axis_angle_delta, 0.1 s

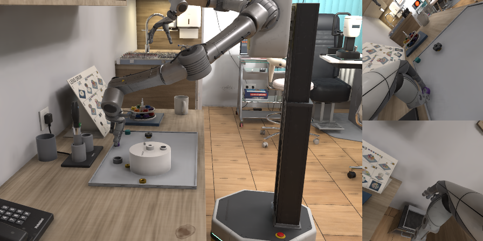R 634 -295 379, 0 0 -100, 100 -8 0, 104, tips 9 -10 133, 25 112 135, 7 113 135, -11 113 131. L 649 423 27, 16 2 -99, -13 99 0, 7, tips 16 -33 134, 17 -65 135, 7 -47 77, -11 -44 68. Base. Camera 118 1794 574, 18 -94 -30, -98 -19 1

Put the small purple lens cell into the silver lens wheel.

right position: 0.0 0.0 0.0
left position: 0.0 0.0 0.5; gripper: 0.0; thumb: 0.1 -1.1 -0.3; index: 0.1 1.0 -0.3; middle: 0.0 0.0 -0.3; ring: 0.0 0.0 -0.3
